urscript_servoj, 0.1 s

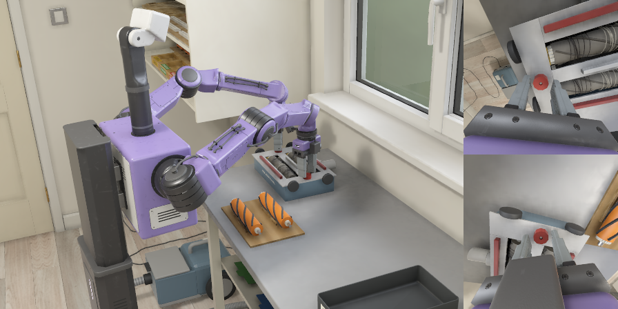R joints 112 -17 30 40 3 -88 131, 610 28 88, 0 0 -100, -95 -31 1, 40. L joints 114 25 40 58 -24 -87 -172, 644 281 88, 0 0 -100, -56 -83 0, 40. Torso joints 673. Base. Camera -382 -1545 964, 38 84 -40, 90 -44 -6
servoj([1.9531, -0.3036, 0.5205, 0.7031, 0.0575, -1.5319, 2.2935]) # right
rq_move(146) # right
servoj([1.9933, 0.4346, 0.6979, 1.0077, -0.4116, -1.5110, -3.0087]) # left
rq_move(146) # left
set_torso([0.673])
set_base([0.000, 0.000, 0.0000])

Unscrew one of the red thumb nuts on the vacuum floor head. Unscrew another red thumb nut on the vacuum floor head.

servoj([1.9378, -0.3047, 0.5092, 0.7137, 0.0448, -1.4977, 2.2806]) # right
servoj([1.9724, 0.4369, 0.7008, 1.0129, -0.4331, -1.4816, -3.0140]) # left
set_base([0.000, 0.000, 0.0002])
